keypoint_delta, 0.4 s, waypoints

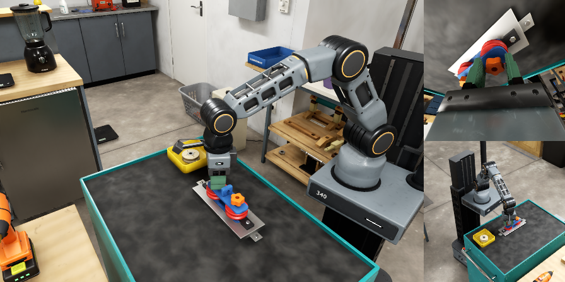R 15 525 637, 0 100 0, -8 0 100, 40. Base. Camera 598, 0 54 84, 100 0 0

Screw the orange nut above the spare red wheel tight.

R500500500498500540502500460 B500500500
